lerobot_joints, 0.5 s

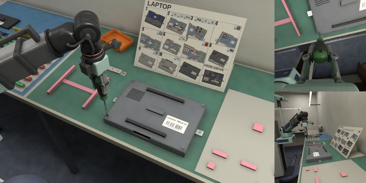R joints 52 109 62 62 0 -109 141, 393 -434 201, 0 0 -100, -22 -98 0, 31. Torso joints 577. Base. Camera -59 -847 820, 58 35 -74, 46 -88 -6
{"j1.pos": 51.7, "j2.pos": 108.6, "j3.pos": 62.2, "j4.pos": 62.2, "j5.pos": 0.0, "j6.pos": -108.7, "j7.pos": 140.7, "grip.pos": 32, "t1.pos": 576.5, "forward.pos": 0.0, "left.pos": 0.0, "turn_left.pos": 0.0}

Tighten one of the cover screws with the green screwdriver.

{"j1.pos": 51.7, "j2.pos": 109.1, "j3.pos": 63.5, "j4.pos": 63.5, "j5.pos": 0.0, "j6.pos": -109.2, "j7.pos": 103.4, "grip.pos": 22, "t1.pos": 576.6, "forward.pos": 0.0, "left.pos": -0.2, "turn_left.pos": 0.0}
